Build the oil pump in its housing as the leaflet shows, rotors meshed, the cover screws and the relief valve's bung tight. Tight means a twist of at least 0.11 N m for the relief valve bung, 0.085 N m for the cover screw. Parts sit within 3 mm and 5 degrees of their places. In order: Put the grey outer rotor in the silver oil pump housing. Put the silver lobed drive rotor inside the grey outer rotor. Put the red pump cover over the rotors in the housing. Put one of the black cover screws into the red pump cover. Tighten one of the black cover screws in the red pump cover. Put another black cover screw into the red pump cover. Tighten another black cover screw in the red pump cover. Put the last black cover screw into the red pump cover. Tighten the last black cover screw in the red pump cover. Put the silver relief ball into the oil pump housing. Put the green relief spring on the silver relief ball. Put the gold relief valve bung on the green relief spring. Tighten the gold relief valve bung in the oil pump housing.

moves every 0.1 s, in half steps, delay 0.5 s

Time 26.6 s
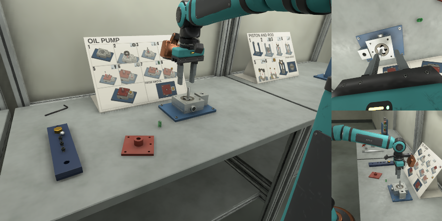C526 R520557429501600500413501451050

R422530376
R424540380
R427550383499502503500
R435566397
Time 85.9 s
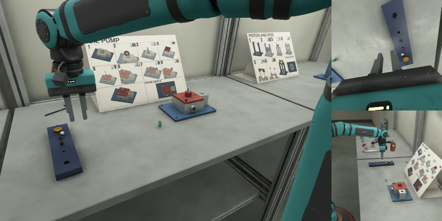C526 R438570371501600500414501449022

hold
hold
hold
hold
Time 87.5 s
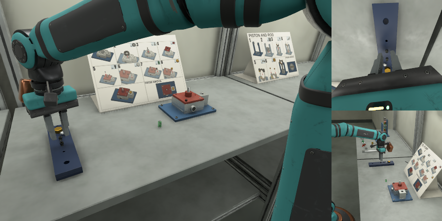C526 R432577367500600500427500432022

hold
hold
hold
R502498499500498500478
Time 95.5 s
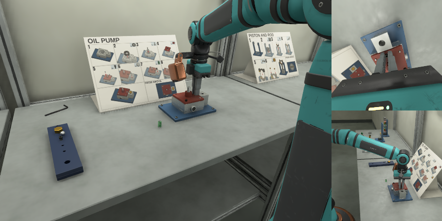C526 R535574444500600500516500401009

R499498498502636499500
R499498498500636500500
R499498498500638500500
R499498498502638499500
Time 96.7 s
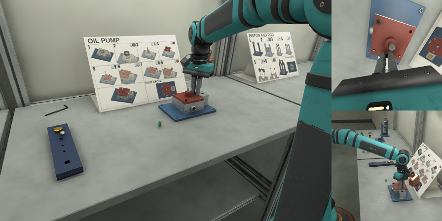C526 R535574444500600500428500570009

R501498497500636500500
R501498497500638500500
R501498497498630501500
R499498498498592501500
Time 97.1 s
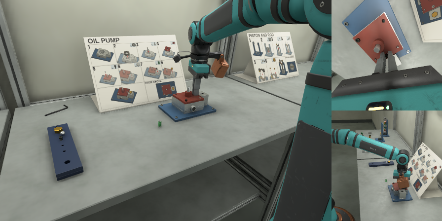C526 R535574444500600500503500600009

R499498496500540500510
R499498496500468500506
R499498498500412500500
R501496497500376500500
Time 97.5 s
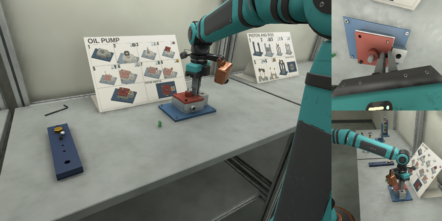C526 R535574444500600500576499565009

R501496497500364500500
R501496496500362500500
R499498498500362500500
R499498498500362500500
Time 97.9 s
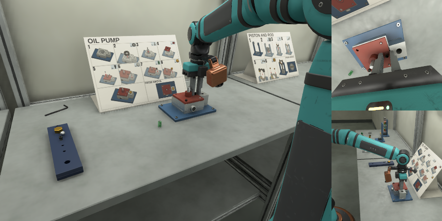C526 R535574444501600500586500552015

R499496498501362502500
R501496497501364502500
R501496497503364501500
R501498497502364499500
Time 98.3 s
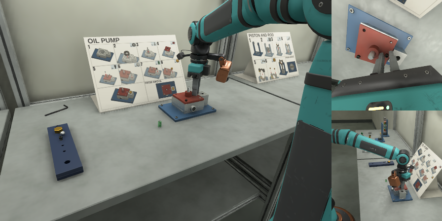C526 R535574444500600500522500598015

R499496496502362499500
R499496496500362500500
R499496498500362500500
R501498497501364502500
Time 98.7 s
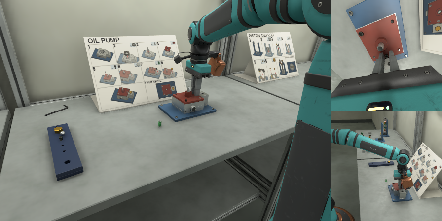C526 R535574444500600499442500582015

R501498497501364502500
R501498497501364502500
R501496497500364500500
R499496498500364500500
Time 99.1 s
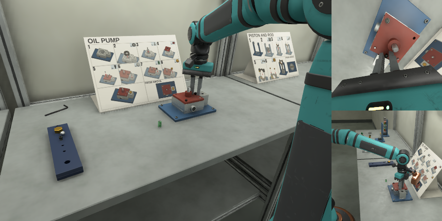C526 R535574444500600500401500512015

R499496498500362500500
R499498498500362500500
R501498497500362500500
R501498497500364500500
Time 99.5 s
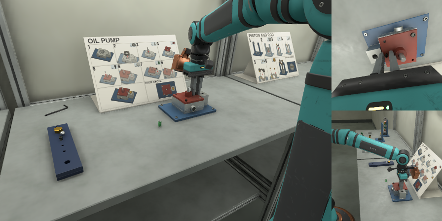C526 R535574444500600500424500435015

R501496497500364500500
R499496498500364500500
R499496498500362500500
R499498498500362500500
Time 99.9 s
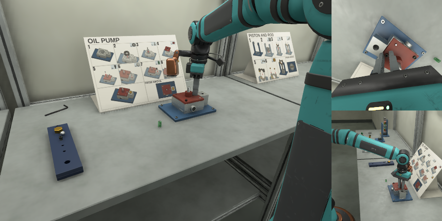C526 R535574444500600500497500400015

R501498496499370498500
R501496496499410498500
R499496496500454500500
R499496498
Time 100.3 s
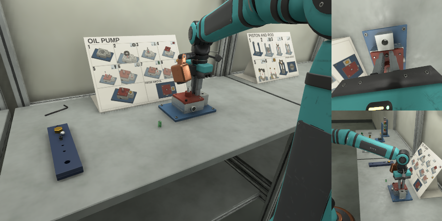C526 R535574444500600500572500431015

hold
hold
R501498497499546498485
R501498497499592498500
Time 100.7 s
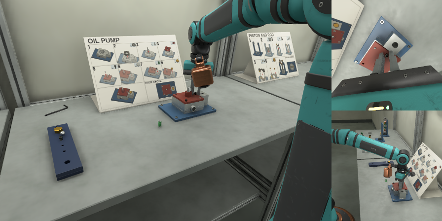C526 R535574444500600500600500493015

R499498498500628500500
R499498498500636500500
R499498498500638500500
R499498498500638500500
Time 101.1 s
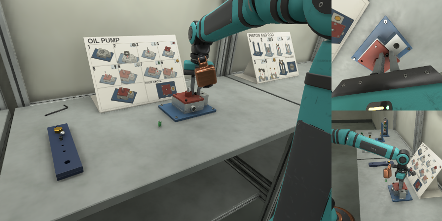C526 R535574444500600500600500495015

R499498498502638499500
R499498498502638499500
R499498498502636499500
R499498498500636500500
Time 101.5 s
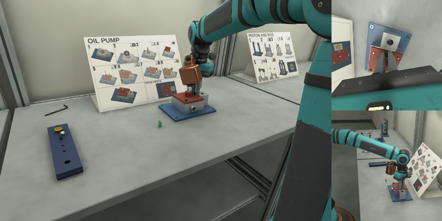C526 R535574444500600499571499429009

R499498498500636500500
R499498498502638499500
R499498498502638499500
R499498498502638499500
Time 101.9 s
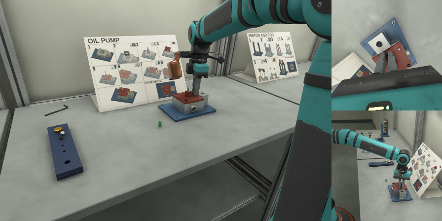C526 R535574444500600499494499400009

R499498498502636499500
R499498498502636499500
R499498496500636500500
R499498496500636500500
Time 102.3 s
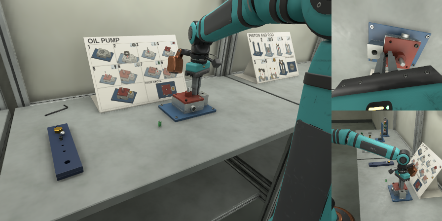C526 R535574444500600499423499437009

R499498496500636500500
R499498496500638500500
R499498498500638500500
R499498498499638498500
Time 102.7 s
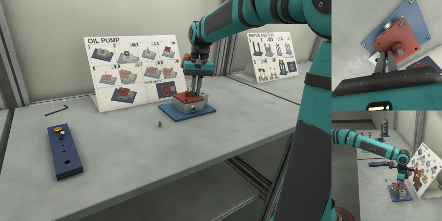C526 R535574444499600500401499515009

R499498498499636498500
R499498498500636500500
R499498498500636500500
R499498498500636500500
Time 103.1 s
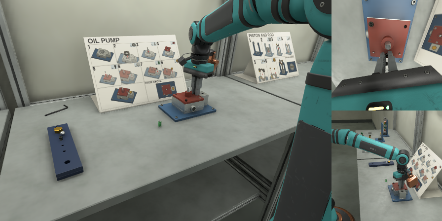C526 R535574444499600500444499583009

R499498498500636500500
R499498498501630502500
R499498498501592502500
R499498498501540502510
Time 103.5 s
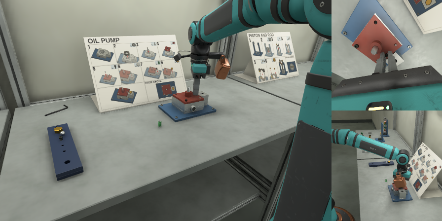C526 R535574444500600500524499597008

R499498498500468500507
R499498498500412500500
R501498496500376500500
R501496496500364500500
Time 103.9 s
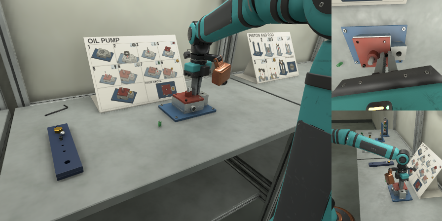C526 R535574444501600500587499550008

R501496496500362500500
R499496498500362500500
R499498498500362500500
R499498498501364502500
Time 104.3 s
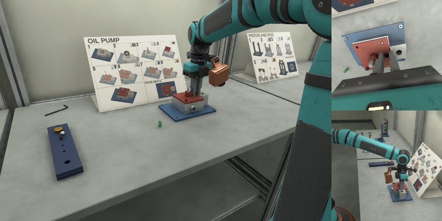C526 R535574444500600500575500566015

R499496498503364501500
R501496497503364501500
R501496497502362499500
R501498496500362500500
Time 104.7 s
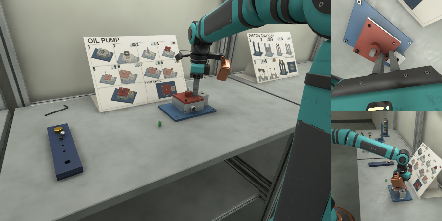C526 R535574444500600500501500600015

R499498496500362500500
R499496498501364502500
R501496497501364502500
R501496497501364502500
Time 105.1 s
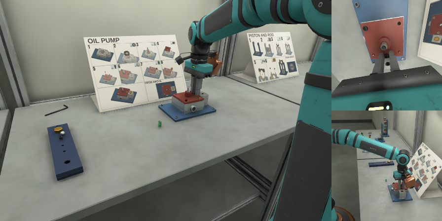C526 R535574444500600500427500568015

R501498497500362500500
R499498498500362500500
R499498498500364500500
R499496498501364502500
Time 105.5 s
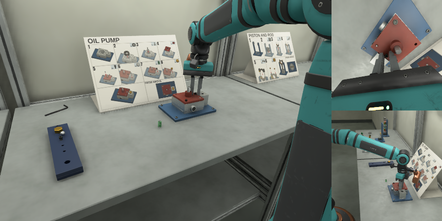C526 R535574444500600500400500492015

R501496497501364502500
R501496497500362500500
R501498497500362500500
R499498498500362500500
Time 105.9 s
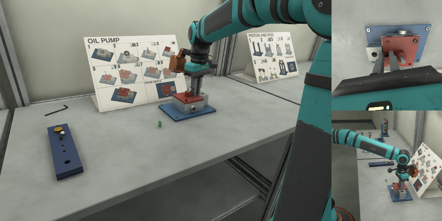C526 R535574444500600499439500420015

R499496498500364500500
R499496498500364500500
R501496497500364500500
R501498497500370500500
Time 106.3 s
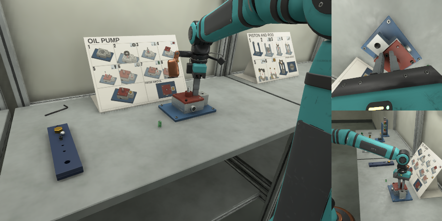C526 R535574444500600500518500402015

R501498497500410500500
R499498496500454500500
hold
hold
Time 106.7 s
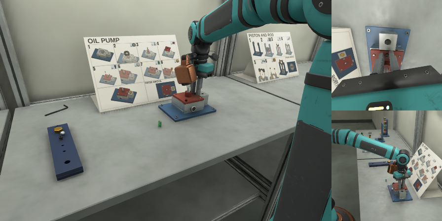C526 R535574444500600500585500447015

hold
R501496497500546500484
R501496497499592498500
R501496497499628498500
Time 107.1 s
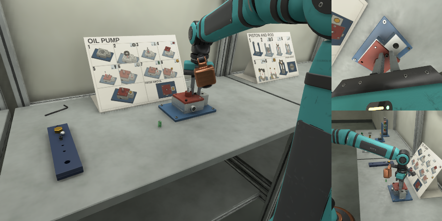C526 R535574444500600500600500495015

R499496498500636500500
R499496498502638499500
R499496498500638500500
R499496498500638500500
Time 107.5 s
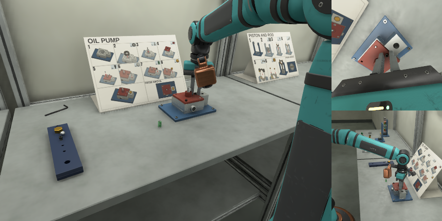C526 R535574444500600499598500482009

R499496498500636500500
R499496498502636499500
R499498498502636499500
R499498498502636499500
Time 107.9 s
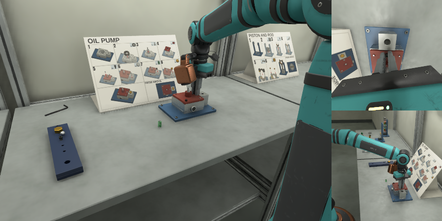C526 R535574444500600499554499416009

R499498498500638500500
R499498496500638500500
R499498496500638500500
R499498496502636499500
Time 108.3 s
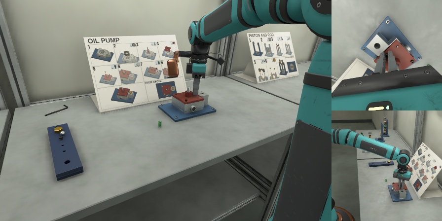C526 R535574444500600499474499403009

R499498496500636500500
R499498496499636498500
R499498496499636498500
R499498496499636498500
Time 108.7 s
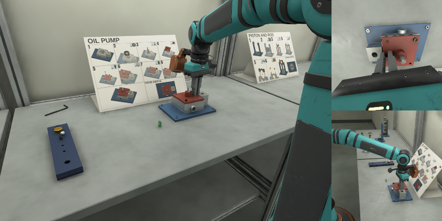C526 R535574444499600499411499455009

R499498496500636500500
R499498496500638500500
R499498496500638500500
R499498496498638501500
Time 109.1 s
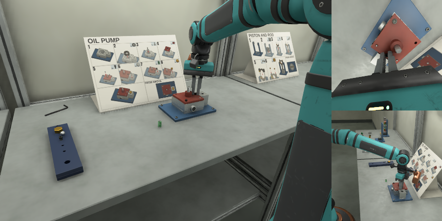C526 R535574444499600500406499535009

R499498498498636501500
R499498498498636501500
R499498498500636500500
R499498498500636500500
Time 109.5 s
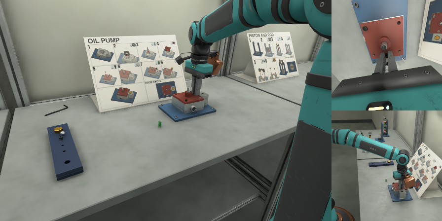C526 R535574444500600500463500593009

R499498498500630500500
R499498498500592500500
R499498498500540500510
R499498498500468500506
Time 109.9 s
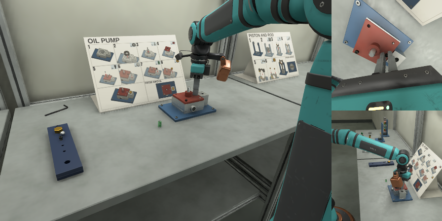C526 R535574444500600500544500590009

R499498498500412500500
R499496496500376500500
R501496496500364500500
R501496496500362500500
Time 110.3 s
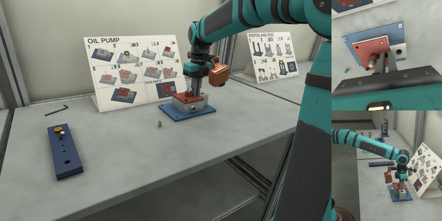C526 R535574444500600500591500541010

R501496497500362500500
R499496498501362502500
R499498498501362502500
R499498498503364501500
